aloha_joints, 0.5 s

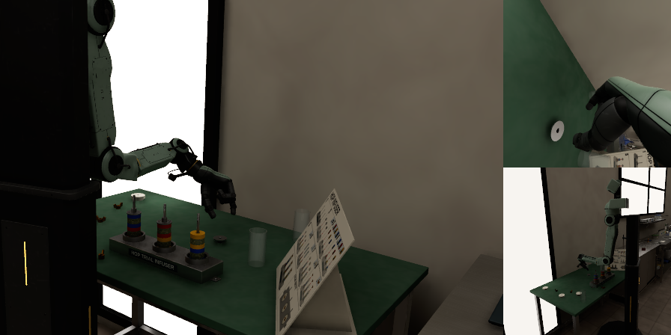R joints 12 2 91 -46 -73 20, 490 -252 98, -36 -47 -80, 79 -62 0, 40, tips 20 14 149, 20 94 150, 8 53 89, -13 48 79. Torso joints 821. Base. Camera -1158 -817 660, 94 27 -23, 29 -96 5
[0.207, 0.037, 1.595, -0.809, -1.275, 0.342, 0.35, 0.020, 0.014, 0.149, 0.020, 0.094, 0.150, 0.008, 0.053, 0.089, -0.013, 0.048, 0.079, 0.821, 0.000, 0.000, 0.000]

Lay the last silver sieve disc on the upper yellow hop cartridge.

[0.096, 0.175, 1.164, -1.107, -1.450, 0.600, 0.30, 0.020, 0.018, 0.149, 0.020, 0.094, 0.150, 0.008, 0.053, 0.090, -0.014, 0.048, 0.079, 0.821, 0.000, 0.000, 0.000]
